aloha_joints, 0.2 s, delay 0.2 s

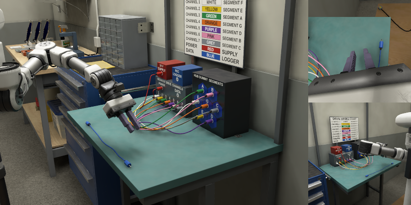R joints -77 104 91 135 89 35 -11, 674 -69 99, 45 -54 -71, -78 -63 -1, 23. Torso joints 603. Base. Camera 569 -1188 563, 15 94 -32, 98 -17 -4
[-1.343, 1.811, 1.593, 2.362, 1.562, 0.612, -0.188, 0.21, 0.603, 0.000, 0.000, 0.000]

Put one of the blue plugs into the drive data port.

[-1.213, 1.726, 1.642, 2.358, 1.463, 0.632, 0.074, 0.21, 0.603, 0.000, 0.000, 0.000]
